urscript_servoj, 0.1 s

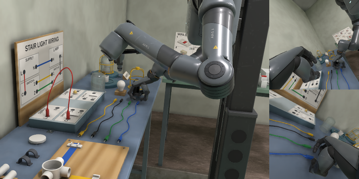R joints -27 41 -45 119 -30 -58 89, 319 -195 864, 1 11 -99, 92 -39 -3, 10, tips 17 28 108, 26 64 109, 6 44 75, -13 40 66. L joints -8 46 -11 135 97 -57 -41, 383 73 1104, -3 -57 -82, -29 79 -54, 27, tips 17 -25 124, 26 -69 125, 6 -69 125, -13 -40 67. Torso joints 833. Base. Camera 193 1232 1366, 10 -95 -30, -99 -12 6
servoj([-0.4753, 0.7171, -0.7785, 2.0689, -0.5165, -1.0082, 1.5570]) # right
rq_move(229) # right
set_thumb([0.017, 0.028, 0.108]) # right
set_index([0.026, 0.064, 0.109]) # right
set_middle([0.006, 0.044, 0.075]) # right
set_ring([-0.013, 0.040, 0.066]) # right
servoj([-0.1421, 0.7953, -0.1856, 2.3541, 1.6844, -0.9967, -0.7179]) # left
rq_move(182) # left
set_thumb([0.017, -0.025, 0.124]) # left
set_index([0.026, -0.069, 0.125]) # left
set_middle([0.006, -0.069, 0.125]) # left
set_ring([-0.013, -0.040, 0.067]) # left
set_torso([0.833])
set_base([0.000, 0.000, 0.0000])

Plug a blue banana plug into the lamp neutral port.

servoj([-0.4700, 0.7064, -0.7816, 2.0269, -0.5332, -0.9740, 1.5699]) # right
rq_move(228) # right
set_base([0.000, 0.000, -0.0001])
